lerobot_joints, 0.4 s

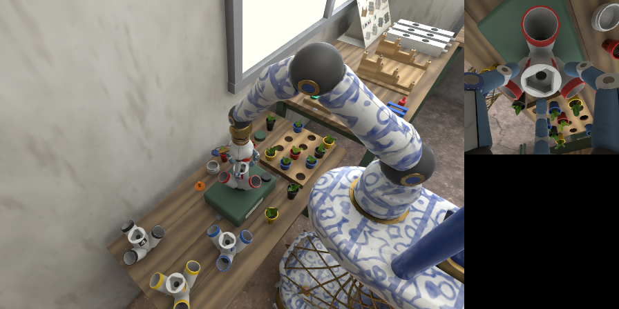R joints -33 43 -25 109 31 34 48, 491 104 197, 1 0 -100, 50 -87 0, 68, tips 0 -42 146, 37 21 146, -36 21 146. Torso joints 576. Base. Camera 104 555 980, 44 -47 -77, -75 -66 -3
{"j1.pos": -33.1, "j2.pos": 43.3, "j3.pos": -24.6, "j4.pos": 109.2, "j5.pos": 30.9, "j6.pos": 33.7, "j7.pos": 48.4, "grip.pos": 48, "thumb_x.pos": 0.0, "thumb_y.pos": -41.7, "thumb_z.pos": 145.9, "index_x.pos": 36.5, "index_y.pos": 21.2, "index_z.pos": 146.4, "middle_x.pos": -35.9, "middle_y.pos": 20.6, "middle_z.pos": 146.2, "t1.pos": 575.9, "forward.pos": 0.0, "left.pos": 0.0, "turn_left.pos": 0.0}

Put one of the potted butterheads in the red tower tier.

{"j1.pos": -26.6, "j2.pos": 41.6, "j3.pos": -25.0, "j4.pos": 105.3, "j5.pos": 26.5, "j6.pos": 38.6, "j7.pos": 39.6, "grip.pos": 43, "thumb_x.pos": 0.0, "thumb_y.pos": -40.7, "thumb_z.pos": 147.0, "index_x.pos": 35.7, "index_y.pos": 20.7, "index_z.pos": 147.0, "middle_x.pos": -35.8, "middle_y.pos": 20.3, "middle_z.pos": 147.0, "t1.pos": 575.9, "forward.pos": -0.1, "left.pos": -0.1, "turn_left.pos": 0.0}
